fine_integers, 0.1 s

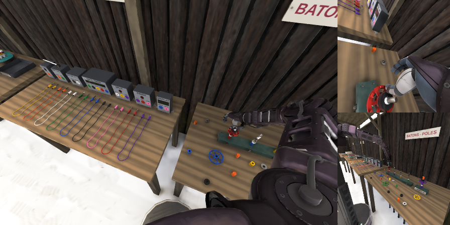R 421 -502 135, 0 0 -100, 100 8 0, 36, tips 12 19 103, 20 67 105, 5 68 105, -9 33 56, -18 33 50. Base. Camera 122 -29 805, 58 -20 -79, -33 -95 0
42123,-50235,13470,-21236,-23109,-24,3583,1210,1939,10349,1971,6750,10495,501,6814,10520,-870,3349,5585,-1765,3309,5005,0,0,0

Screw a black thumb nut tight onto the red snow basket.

42365,-50742,13387,-21231,-23123,-23,4183,1010,1239,10449,1968,6757,10492,498,6820,10516,-875,3344,5569,-1730,3311,5027,-27,7,-3
